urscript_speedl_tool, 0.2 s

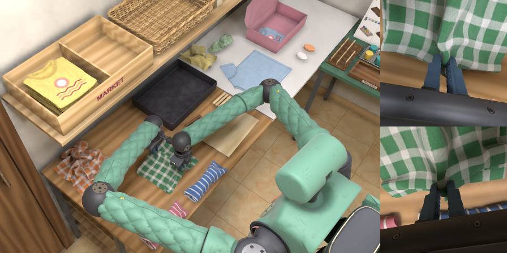R 13 1613 987, 0 100 0, 57 0 82, 13. L -114 1613 1075, 0 100 0, -57 0 -82, 11. Base. Camera 2474, 3 80 61, 100 -4 0

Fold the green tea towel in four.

speedl(in_tool([-0.003, 0.005, -0.131, 0.02, 0.02, -0.05]), a=5) # right
rq_move(241) # right
speedl(in_tool([0.007, 0.000, -0.129, 0.01, -0.02, -0.09]), a=5) # left
rq_move(242) # left
set_base([0.000, 0.000, 0.00])
